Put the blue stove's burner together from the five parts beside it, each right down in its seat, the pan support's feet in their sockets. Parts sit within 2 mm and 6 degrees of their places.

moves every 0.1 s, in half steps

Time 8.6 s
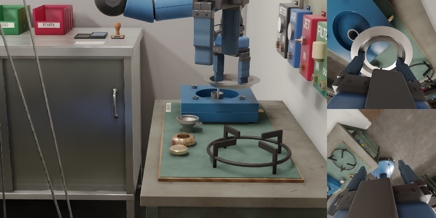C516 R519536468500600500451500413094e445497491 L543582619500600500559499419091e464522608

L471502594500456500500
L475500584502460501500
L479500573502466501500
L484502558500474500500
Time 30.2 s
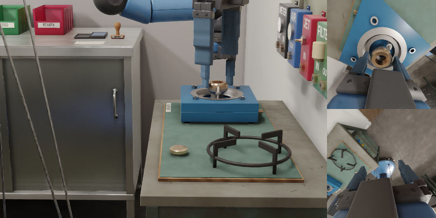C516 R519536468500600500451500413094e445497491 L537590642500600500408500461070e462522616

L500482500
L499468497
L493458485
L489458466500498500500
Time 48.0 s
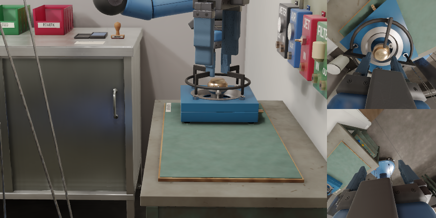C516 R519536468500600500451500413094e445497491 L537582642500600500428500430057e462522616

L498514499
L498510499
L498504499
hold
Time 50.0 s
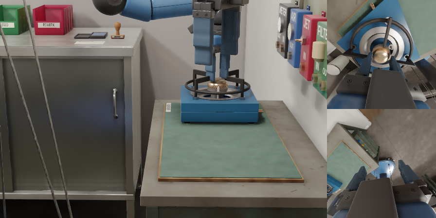C516 R519536468500600500451500413094e445497491 L537584642500600500428500430050e461522616

L500474500
L489456500
L470440502
L453434502
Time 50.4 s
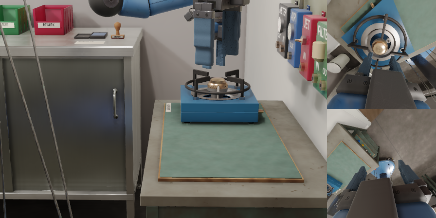C516 R519536468500600500451500413094e445497491 L533573642500600500428500430050e459523615

L441438500
L442450501500500500540
L460468501499500502540
L479484499499502502540
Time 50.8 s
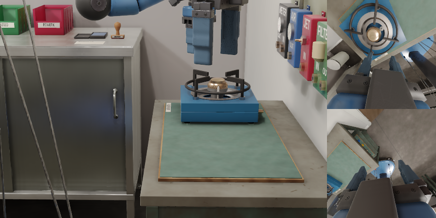C516 R519536468500600500451500413094e445497491 L522563642500600500428500430054e451525613

L492494499499500502540
L499500502500500500532
L502500501
hold
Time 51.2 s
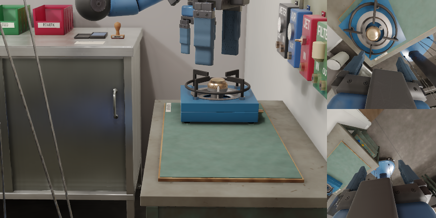C516 R519536468500600500451500413094e445497491 L522563642500600500428500431094e450525613

L498498499
hold
hold
hold
hold
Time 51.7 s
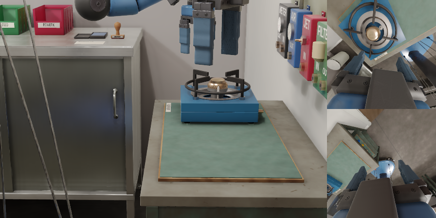C516 R519536468500600500451500413094e445497491 L522563642500600500428500431094e450525613

hold
hold
hold
hold
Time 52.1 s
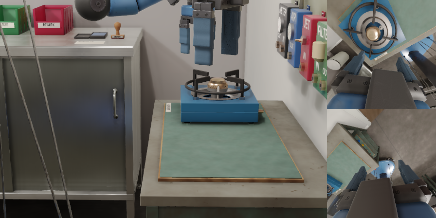C516 R519536468500600500451500413094e445497491 L522563642500600500428500431094e450525613

hold
hold
hold
hold
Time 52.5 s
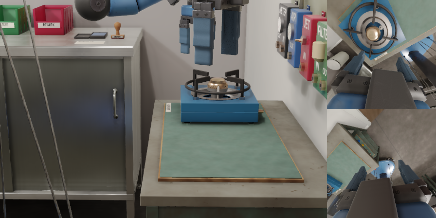C516 R519536468500600500451500413094e445497491 L522563642500600500428500431094e450525613

done
